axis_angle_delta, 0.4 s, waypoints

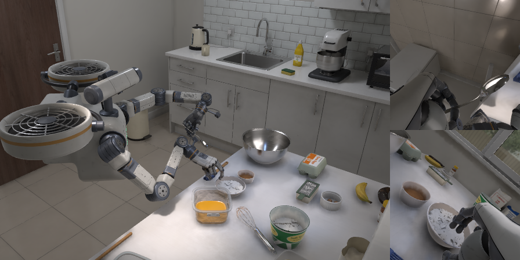R 503 -53 63, 33 -18 -93, 79 -48 37, 40, tips 15 20 124, 24 74 125, 6 74 125, -10 40 66, -22 39 59. L 420 168 177, -21 -96 -20, 61 -29 74, 0, tips 17 -38 106, 19 -50 107, 7 -45 63, -11 -44 56, -22 -42 51. Camera 235 -1384 975, 11 89 -44, 99 -12 1

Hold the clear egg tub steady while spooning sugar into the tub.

right position: -2.9 -5.3 7.5; rotation: -0.11 -0.12 0.99 17.4; gripper: 4.0; thumb: 0.0 0.0 0.0; index: 0.0 0.0 0.0; middle: 0.0 0.0 0.0; ring: 0.0 0.0 0.0; little: 0.1 0.1 -0.1
left position: 0.0 -0.5 0.0; rotation: -0.02 -0.06 1.00 0.2; thumb: 0.1 -1.0 -0.6; index: 0.2 0.8 -0.5; middle: 0.0 0.0 0.0; ring: 0.0 0.0 0.0; little: 0.1 0.0 0.0
